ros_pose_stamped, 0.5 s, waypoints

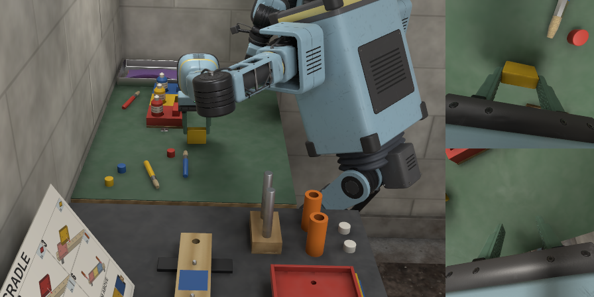R 293 143 141, 21 15 -97, 57 -82 0, 54. L 264 401 46, 0 0 -100, 68 73 0, 58. Base. Camera -846 1510 898, 58 -64 -50, -73 -68 3
right_pose: {position: {x: 0.2934, y: 0.1433, z: 0.1415}, orientation: {x: -0.946, y: -0.296, z: -0.124, w: 0.040}}
right_gripper: {position: 0.0544}
left_pose: {position: {x: 0.2642, y: 0.4007, z: 0.0464}, orientation: {x: -0.367, y: -0.930, z: 0.001, w: 0.002}}
left_gripper: {position: 0.0583}
base: {forward: 0.0000, left: 0.0000, turn_left: 0.000}

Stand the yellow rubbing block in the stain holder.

left_pose: {position: {x: 0.2704, y: 0.3997, z: 0.0876}, orientation: {x: -0.399, y: -0.917, z: 0.000, w: 0.002}}
left_gripper: {position: 0.0547}
